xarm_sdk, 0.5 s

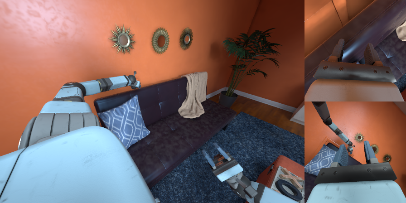R 454 144 864, -30 71 64, 70 -29 65, 45. L 512 932 859, 50 57 -65, 67 -73 -13, 55. Camera 118 75 1246, 48 71 -52, 83 -56 0
right.set_servo_cartesian([453.8, 144.0, 864.1, 45.6, -24.0, -135.4])
right.set_gripper_position(405)
left.set_servo_cartesian([511.5, 931.5, 858.5, -168.7, -48.4, 33.8])
left.set_gripper_position(500)

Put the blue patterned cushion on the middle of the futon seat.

right.set_servo_cartesian([454.0, 143.7, 864.1, 45.6, -24.0, -135.4])
left.set_servo_cartesian([492.5, 888.5, 837.0, -163.3, -24.5, 20.8])
